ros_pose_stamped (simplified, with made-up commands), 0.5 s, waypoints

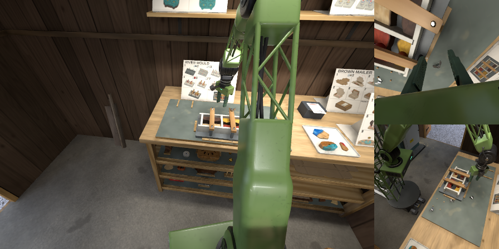R 801 -163 969, 0 1 -100, 92 40 0, 50. Base. Camera 22 182 1534, 73 -11 -67, -15 -99 0
pose: {position: {x: 0.8014, y: -0.1626, z: 0.9686}, orientation: {x: -0.550, y: -0.835, z: -0.002, w: 0.002}}
gripper: {position: 0.0495}
base: {forward: 0.0000, left: 0.0000, turn_left: 0.000}

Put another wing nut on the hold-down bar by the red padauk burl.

pose: {position: {x: 0.8110, y: -0.2462, z: 0.9035}, orientation: {x: -0.441, y: -0.897, z: 0.001, w: 0.001}}
